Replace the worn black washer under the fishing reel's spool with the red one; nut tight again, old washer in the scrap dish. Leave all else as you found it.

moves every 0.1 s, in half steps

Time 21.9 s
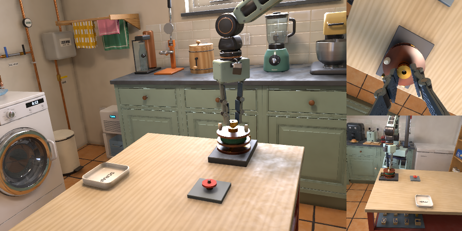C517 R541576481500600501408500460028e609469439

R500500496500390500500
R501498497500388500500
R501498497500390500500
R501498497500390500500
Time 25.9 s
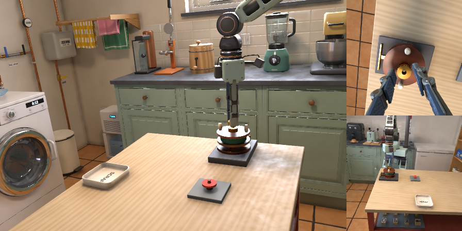C517 R541576480500600500490500400038e614468448

R499500498499612498500
R500500500499610498500
R501500502500610500500
R500500500500610500500
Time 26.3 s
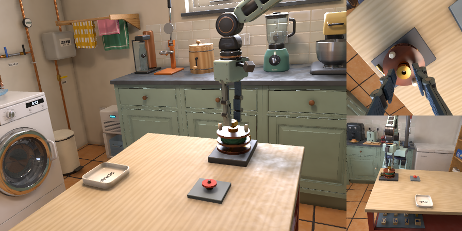C517 R541576480500600500420500441038e611468442

R500500500498610501500
R500502500498610501500
R502502499499612498500
R502500499499610498500
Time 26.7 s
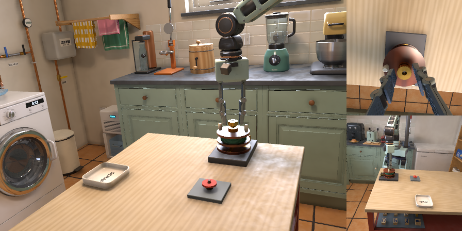C517 R541576480500600500402500520038e608469437

R500500500500610500500
R500500500500608500500
R500500500498610501500
R500500500498608501500
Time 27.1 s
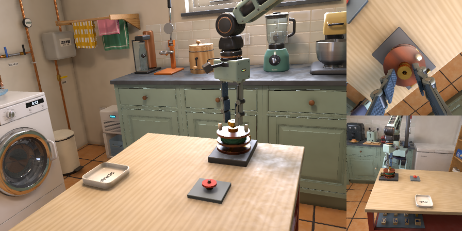C517 R541576480499600500449500586038e606470432

R500502500499608498500e480512470
R500502500499610498500
R500500500499610498500
R500500500500608500500
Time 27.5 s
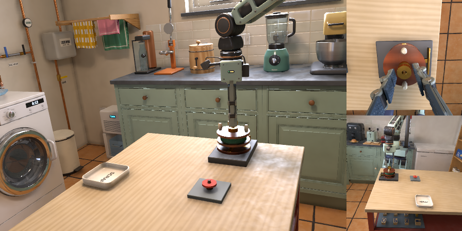C517 R541576481500600500529500596038e602472426

R499500498500584500500
R500500500500556500483
R501500502500516500500
R500500500500478500500
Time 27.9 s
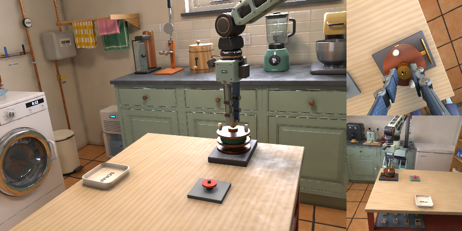C517 R542576481500600500556500583029e600473423

R499500498500438500500
R500500500500406500500
R500500500500392500500
R499500498501388502504
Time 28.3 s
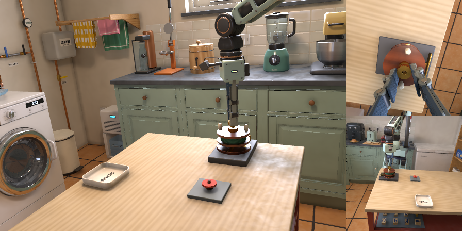C517 R541576481500600500489500599029e602472427

R499500498501390502500
R499500498503390501500
R499500498500390500500
R499500498500390500500
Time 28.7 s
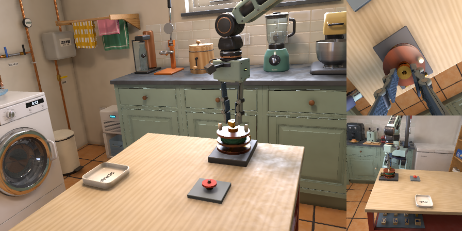C517 R541576481500600500419500559029e606470433

R499500498501390502500
R499500498500388500500
R499500498500388500500
R499500498498390501500
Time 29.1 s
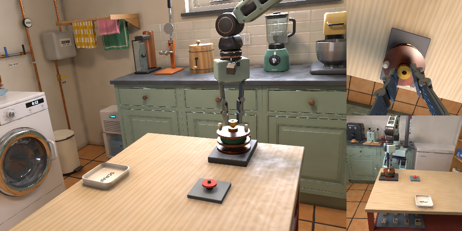C517 R541576481500600501402500479029e609468438

R499498498500388500500
R499498498500390500500
R499498498500390500500
R499498498500392500500
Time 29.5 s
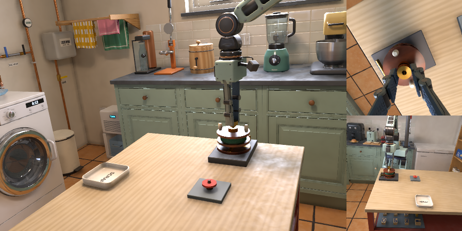C517 R541576480500600500450500414029e612468443

R499498498500390500500
R499498498500390500500
R499498498501390502500
R499498498501390502500
